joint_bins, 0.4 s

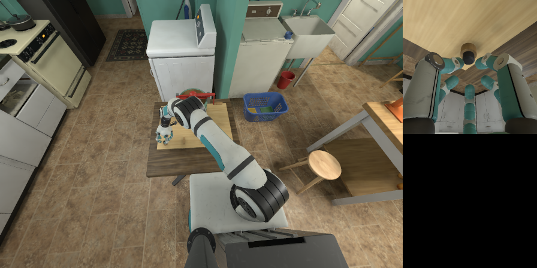R joints -34 78 62 27 46 -154, 541 421 86, -22 25 -94, -95 18 27, 41, tips 0 -29 147, 27 -9 147, 17 23 146, -17 23 146, -27 -9 146. Torso joints 869. Base. Camera 10 184 1039, 50 -4 -86, -8 -100 0

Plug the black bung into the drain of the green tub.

128 146 109 128 128 128 54 128 132 128 124 130 128 126 125 128 130 126 128 131 129 128 128 128 128 128
